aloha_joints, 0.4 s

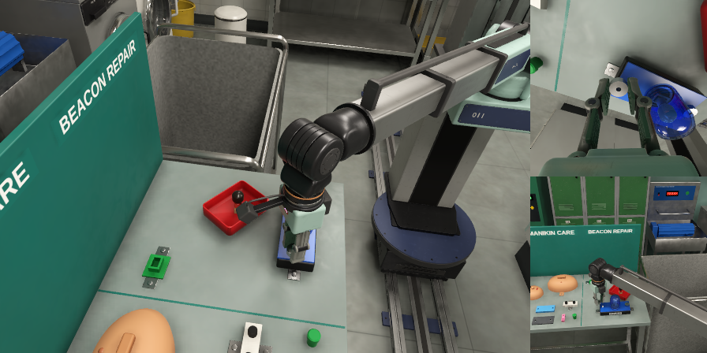R joints 38 97 238 238 0 -97 -156, 778 -576 73, 0 0 -100, -89 -46 0, 24. Torso joints 563. Camera 1228 -602 651, -73 -6 -68, -13 99 6
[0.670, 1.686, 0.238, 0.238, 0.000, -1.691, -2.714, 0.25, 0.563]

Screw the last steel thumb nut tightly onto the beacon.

[0.675, 1.682, 0.228, 0.228, 0.000, -1.686, -2.894, 0.14, 0.563]
